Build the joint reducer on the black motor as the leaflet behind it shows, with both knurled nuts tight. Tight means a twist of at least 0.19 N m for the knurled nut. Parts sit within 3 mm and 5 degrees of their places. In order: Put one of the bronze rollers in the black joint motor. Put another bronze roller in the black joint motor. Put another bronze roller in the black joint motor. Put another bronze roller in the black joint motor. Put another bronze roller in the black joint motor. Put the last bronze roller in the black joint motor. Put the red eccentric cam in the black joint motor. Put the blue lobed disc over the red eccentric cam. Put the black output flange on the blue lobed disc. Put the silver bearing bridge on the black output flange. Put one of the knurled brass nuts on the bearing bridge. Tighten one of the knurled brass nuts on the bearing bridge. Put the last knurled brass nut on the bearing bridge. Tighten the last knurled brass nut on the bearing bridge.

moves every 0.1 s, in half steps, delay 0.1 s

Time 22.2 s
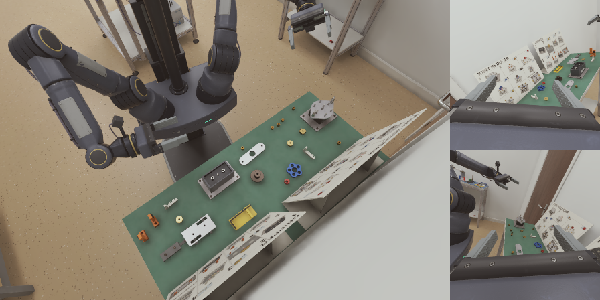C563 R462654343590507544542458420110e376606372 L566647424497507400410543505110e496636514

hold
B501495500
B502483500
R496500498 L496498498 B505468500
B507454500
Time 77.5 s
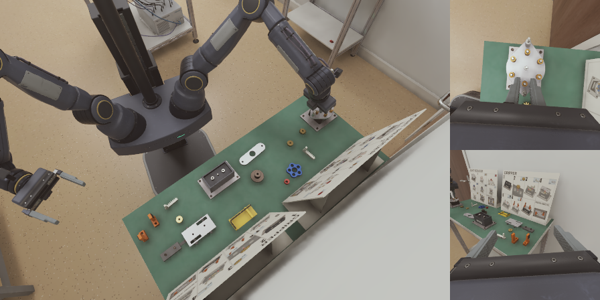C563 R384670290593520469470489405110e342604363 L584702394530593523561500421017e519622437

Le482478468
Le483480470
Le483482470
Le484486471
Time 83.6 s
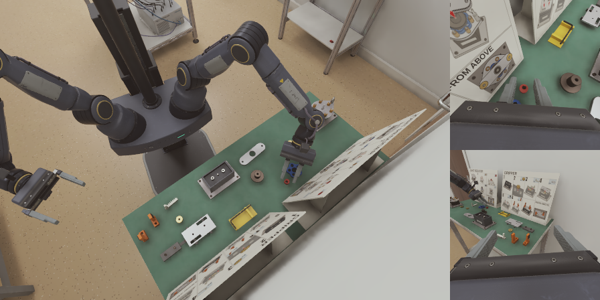C563 R384670290593520469470489405110e342604363 L549713323475572435407500536032e511622393

L501530502500488500500
L500538500500490500500
L500532503
L500518503
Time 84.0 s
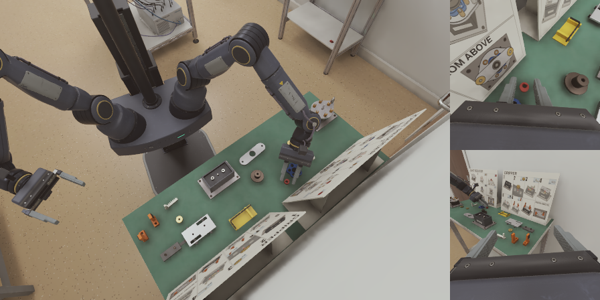C563 R384670290593520469470489405110e342604363 L549718323479572433405500531032e512623392

hold
hold
L498498501498500501467
hold
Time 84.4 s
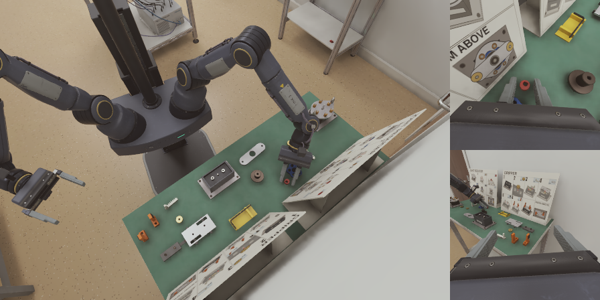C563 R384670290593520469470489405110e342604363 L549720323479572433405500530032e513624392

L498498501500500500500
L498498501
hold
hold
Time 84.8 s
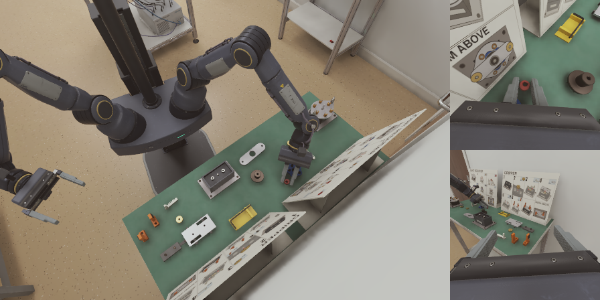C563 R384670290593520469470489405110e342604363 L549720323479571433405500530019e513625392

hold
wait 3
L500480503
L501464504
L506458513500498500500
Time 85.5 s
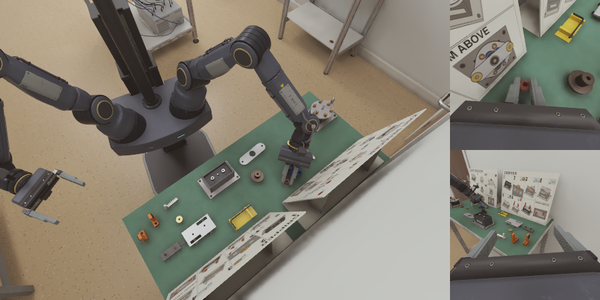C563 R384670290593520469470489405110e342604363 L549719323479571433405500530018e513624392

L513466523500492500500
L517474525500480500500
L516482520500470500500
L516486520500462500500
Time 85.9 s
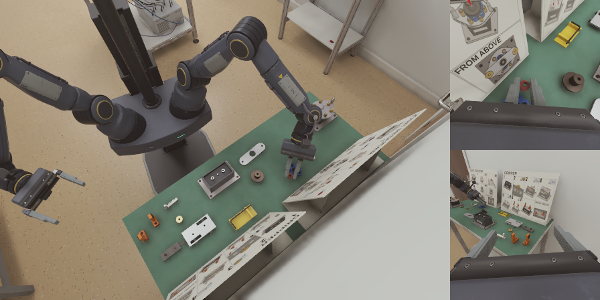C563 R384670290593520469470489405110e342604363 L552712327483571432403500524018e510620396

L518490522500462500500
L519490526500460500500
L520488528500462500500
L521488529500462500500
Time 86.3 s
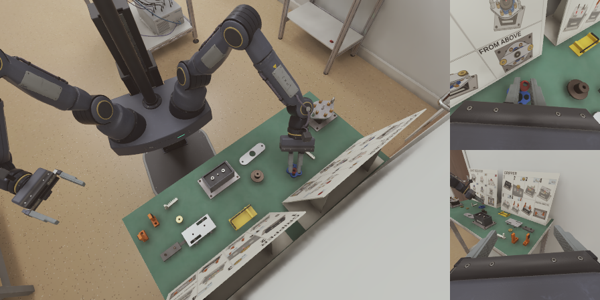C563 R384670290593520469470489405110e342604363 L556710331502571430400500497018e505614401

L522488531500462500500
L522490534500460500500
L521490535502462499500
L521490535502462499500
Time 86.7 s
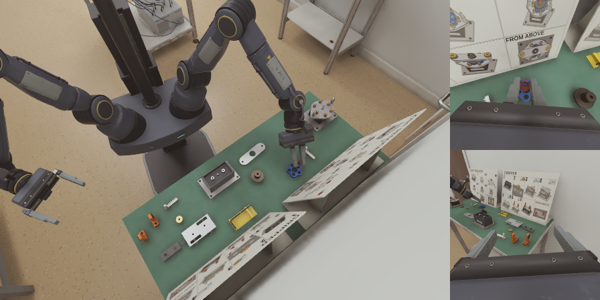C563 R384670290593520469470489405110e342604363 L560708337521571433405500470018e502611406

L522488534500462500500
L522488534500460500500
L519490533500460500500
L521488535499460498500
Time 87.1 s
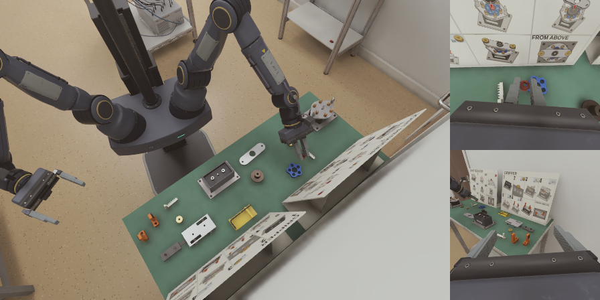C563 R384670290593520469470489405110e342604363 L565706344538572442417500445018e498608410

L520490538500462500500
L523490541500462500500
L520488540500462500500
L519488539500462500500
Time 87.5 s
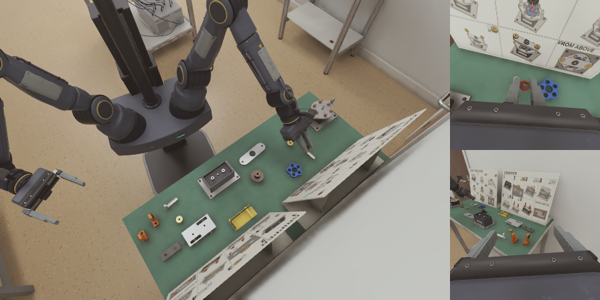C563 R384670290593520469470489405110e342604363 L569704351553571455435500424018e496606413

L519488539502460499500
L520488538502460499500
L520488538500462500500
L520488540500462500500
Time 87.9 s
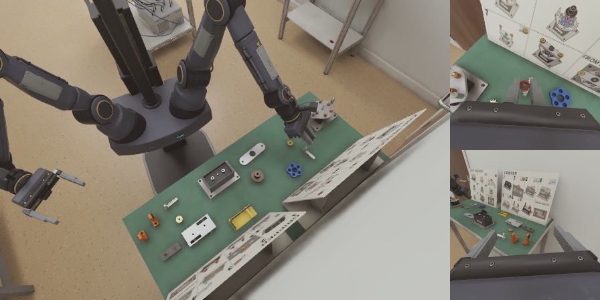C563 R384670290593520469470489405110e342604363 L574702359564571472459500409018e495606414

L518488542500462500500
L518488542500460500500
L518488542500462500500
L517488540500462500500
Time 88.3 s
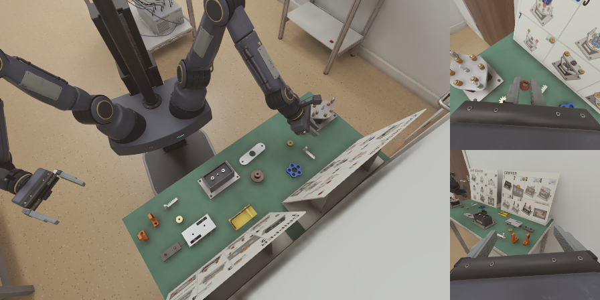C563 R384670290593520469470489405110e342604363 L578700367569572490486500401018e494606413

L515488537502462499500
L513490536502460499500
L515490537500460500500
L513490538500462500500
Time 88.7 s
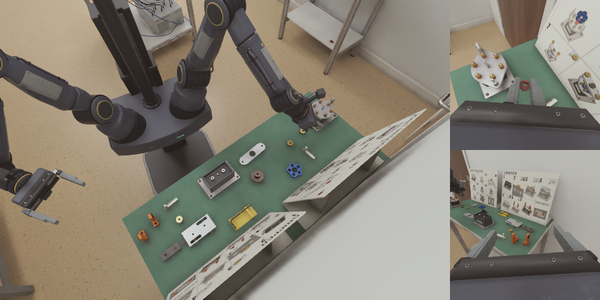C563 R384670290593520469470489405110e342604363 L581698375569571510514500401018e495607410

L514488540500460500500
L513490538500460500500
L512490537500462500500
L511490535500462500500
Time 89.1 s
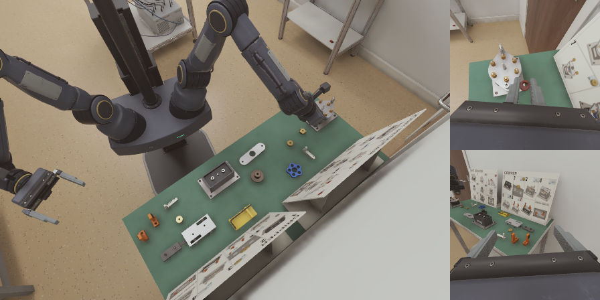C563 R384670290593520469470489405110e342604363 L584696382564572529541500409018e497608405

L511490535500462500500
L509492534502462499500
L508494532502462499500
L507496531500460500500
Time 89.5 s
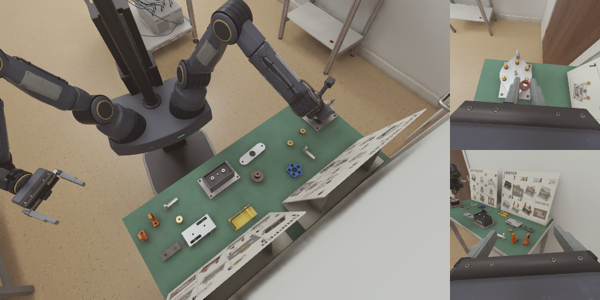C563 R384670290593520469470489405110e342604363 L587694389554571545564500423018e500611401

L507498531500462500500
L508502529500470500500
L510506531500478500500
L511514530500488500500
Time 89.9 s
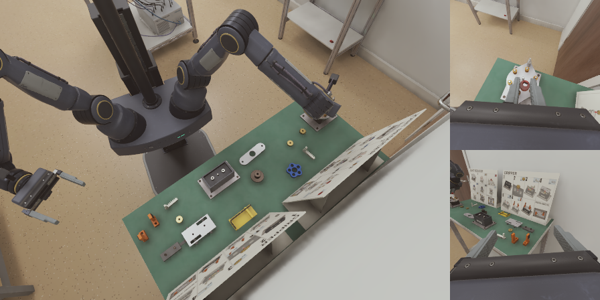C563 R384670290593520469470489405110e342604363 L588694395540571557581500442018e504616396

L509522524
L506516513499500498500
hold
hold
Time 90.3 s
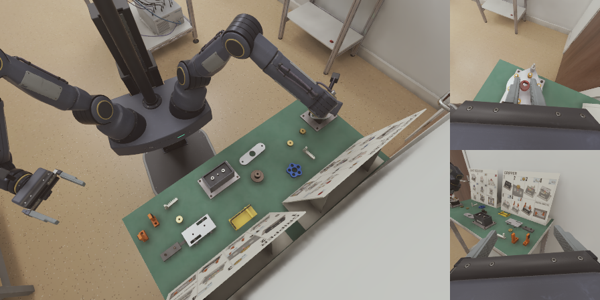C563 R384670290593520469470489405110e342604363 L590698400537571559585500447018e507618395

L498498501
L498500501
L498508501
L498516501
L498520501
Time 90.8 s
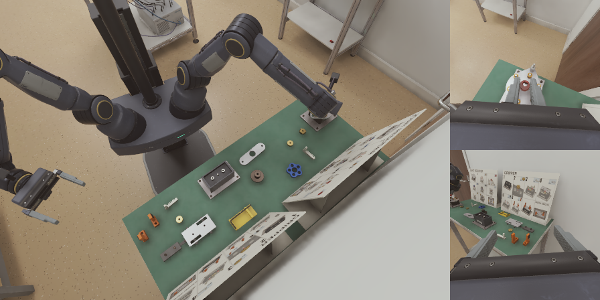C563 R384670290593520469470489405110e342604363 L591698400538571559585500447018e507618395

L498520501
L498520501
L498520501
L498520501
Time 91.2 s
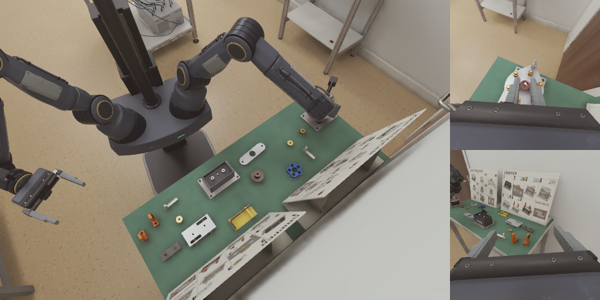C563 R384670290593520469470489405110e342604363 L591703400538571559585500447018e508620393

L498518501
L498510501
hold
hold
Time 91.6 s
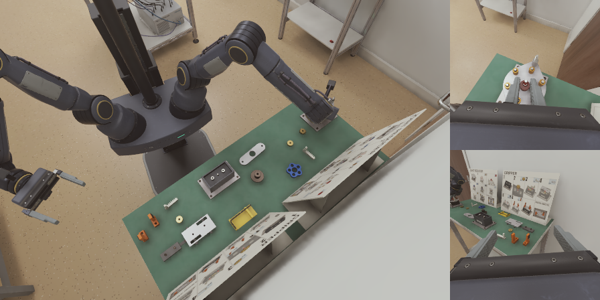C563 R384670290593520469470489405110e342604363 L591706400538571559585500447018e509621392

L498498501500500500510
L498498501500500500505
hold
hold
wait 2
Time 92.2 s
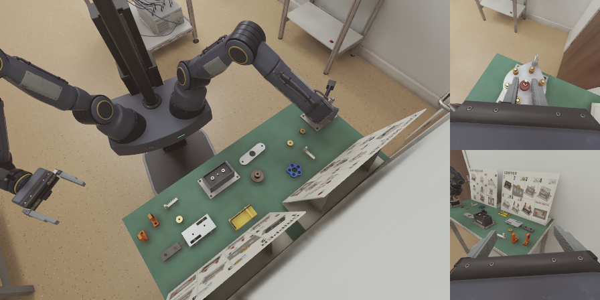C563 R384670290593520469470489405110e342604363 L590706399538571559585500447023e509621392

hold
L500500503
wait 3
L498478501
L496458498
L488446482
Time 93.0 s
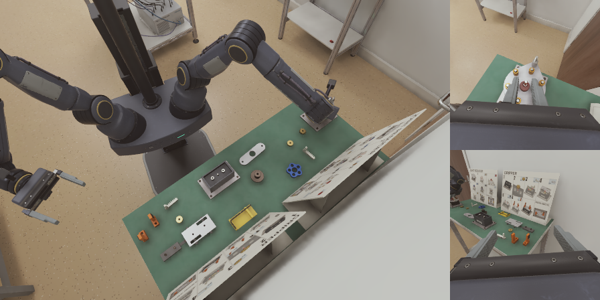C563 R384670290593520469470489405110e342604363 L591704400538571559584500447023e509621392

L481450467500502500540
L480462460500508500540
L481478464500516500540
L484492467500526500540
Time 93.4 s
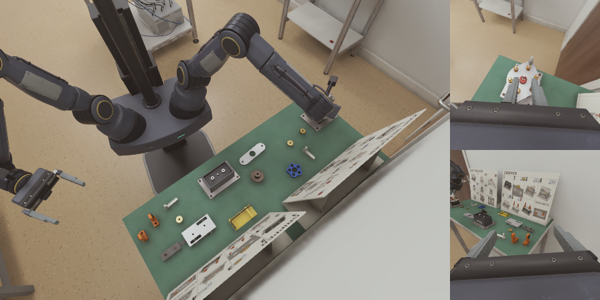C563 R384670290593520469470489405110e342604363 L587695393540571558582500443024e505617394

L488496469502536499540
L488498466502538499527
L487498464499540498500
L486500460499540498500
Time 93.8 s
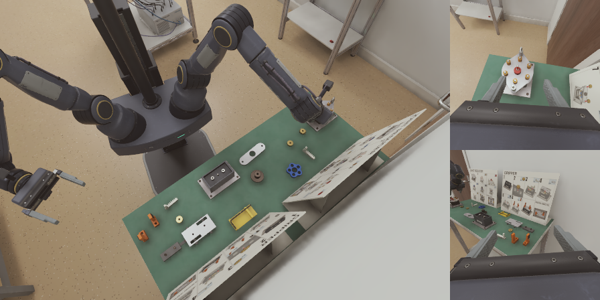C563 R384670290593520469470489405110e342604363 L584694386553571547566500425072e500612398

L483502460500540500500
L482504455500538500500
L482506455500538497500
L481506454500538497500
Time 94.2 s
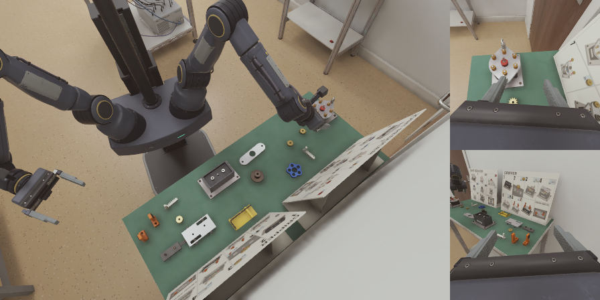C563 R384670290593520469470489405110e342604363 L581695377565570530542499409072e496609402

L477508452500538500500
L476508448500540500500
L476510448499540498500
L476510448499540498500
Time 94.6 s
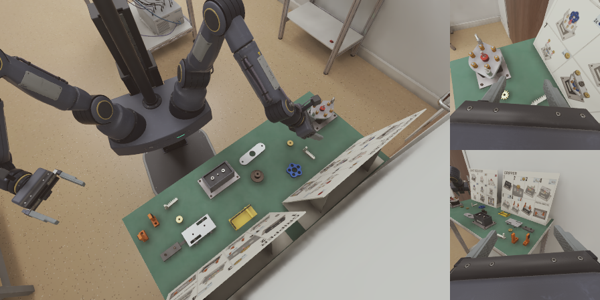C563 R384670290593520469470489405110e342604363 L576697366571570511515500401072e494607405

L474510449500538500500
L475512451500538500500
L476512455499538498500
L476512458499540498500
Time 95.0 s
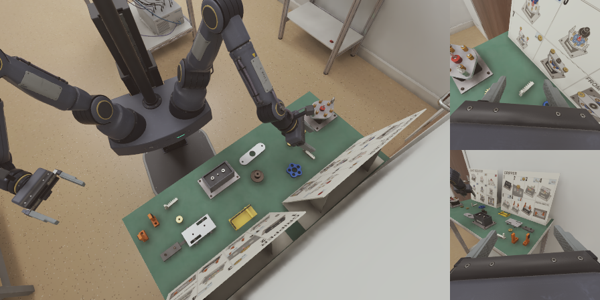C563 R384670290593520469470489405110e342604363 L571700355572569491488499401072e493606406

L477512459499540498500
L478514461500540500500
L480514462502538499500
L481514464500534500500
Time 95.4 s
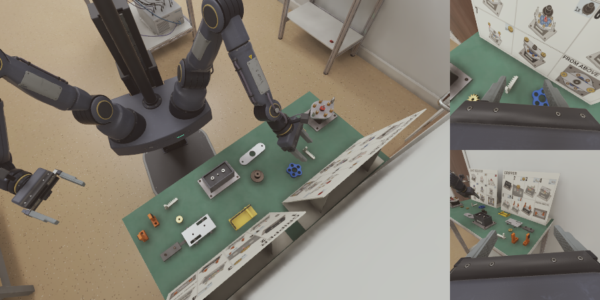C563 R384670290593520469470489405110e342604363 L566703346567569471460500408072e493606407

L479516465499530498500
L478526464499518498500
L477536462
L481538467
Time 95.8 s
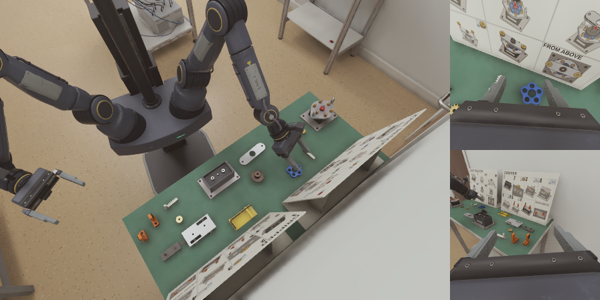C563 R384670290593520469470489405110e342604363 L562707339561568460445500416072e496608405

L489532480500500500500
L495520494
hold
hold
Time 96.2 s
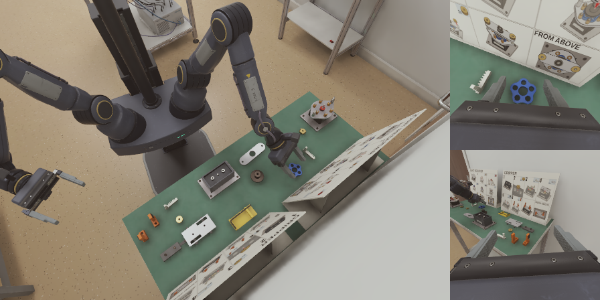C563 R384670290593520469470489405110e342604363 L560713335561568460445500416072e499611399

hold
hold
hold
L501498502
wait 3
L501514502
L503528503
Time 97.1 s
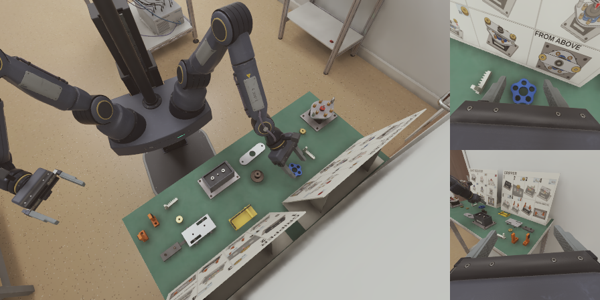C563 R384670290593520469470489405110e342604363 L560713335561568460445500416072e499611400

L503534503
L500526503
L498516501
L498504501498500501500
